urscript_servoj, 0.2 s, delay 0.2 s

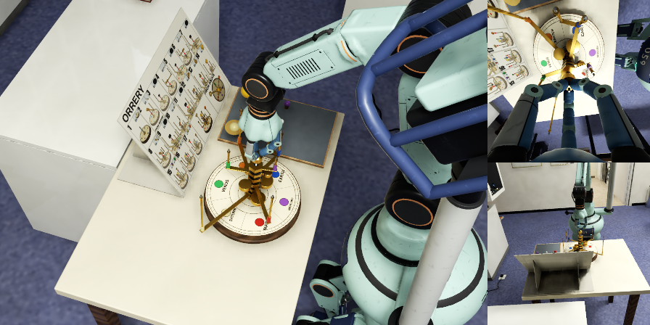R joints 6 2 128 0 42 -149, 334 -39 224, 0 -2 -100, -80 59 -1, 5, tips 0 -10 146, 9 6 146, -9 5 146. Torso joints 277. Base. Camera 113 698 1265, 19 -54 -82, -92 -38 4
servoj([0.1046, 0.0337, 2.2360, -0.0019, 0.7335, -2.6071])
rq_move(247)
set_thumb([0.000, -0.010, 0.146])
set_index([0.009, 0.006, 0.146])
set_middle([-0.009, 0.005, 0.146])
set_torso([0.277])
set_base([0.000, 0.000, 0.0000])

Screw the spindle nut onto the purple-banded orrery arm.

servoj([0.1085, 0.0379, 2.2394, 0.0077, 0.7244, -2.6196])
rq_move(255)
set_thumb([0.000, 0.000, 0.141])
set_index([-0.004, -0.002, 0.139])
set_middle([0.004, -0.002, 0.138])
